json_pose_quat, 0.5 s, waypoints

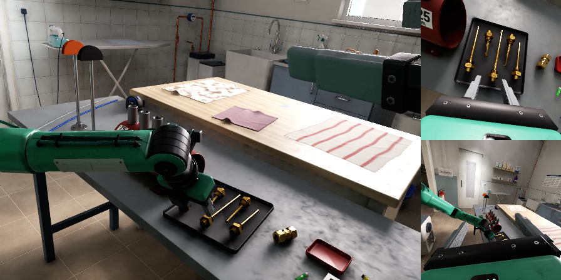R 481 -53 1282, 15 99 -7, 94 -12 33, 110. L 615 289 869, 50 15 -85, 38 -93 6, 46. Camera 247 -172 1291, 58 71 -40, 80 -60 11
{"right": {"position": [0.481, -0.053, 1.282], "rotation": [0.351, -0.467, -0.564, -0.584], "gripper": 0.110}, "left": {"position": [0.615, 0.289, 0.869], "rotation": [0.025, -0.942, -0.192, -0.273], "gripper": 0.046}}

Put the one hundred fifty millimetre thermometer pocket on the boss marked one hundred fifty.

{"right": {"position": [0.480, -0.053, 1.282], "rotation": [0.351, -0.466, -0.564, -0.584]}, "left": {"position": [0.625, 0.283, 0.859], "rotation": [0.053, -0.946, -0.162, -0.275]}}
